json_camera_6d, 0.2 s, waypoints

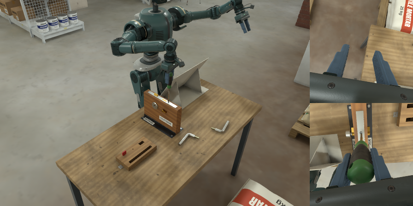R 82 -131 1446, -1 80 60, -57 49 -66, 33. L 639 -506 1771, 41 89 18, -69 44 -58, 43. Base. Camera 1131, 0 -80 -60
{"right": {"position": [0.082, -0.131, 1.446], "rotation": [0.821, 0.346, -0.454, -0.571, 0.490, -0.659], "gripper": 0.033}, "left": {"position": [0.639, -0.506, 1.771], "rotation": [0.595, -0.114, -0.795, -0.689, 0.437, -0.578], "gripper": 0.043}, "base": [0.000, 0.000, 0.000]}

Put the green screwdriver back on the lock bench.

{"right": {"position": [0.082, -0.133, 1.444], "rotation": [0.821, 0.345, -0.454, -0.571, 0.488, -0.660], "gripper": 0.000}, "left": {"position": [0.639, -0.506, 1.771], "rotation": [0.595, -0.114, -0.796, -0.689, 0.437, -0.578], "gripper": 0.043}, "base": [0.000, 0.000, 0.000]}
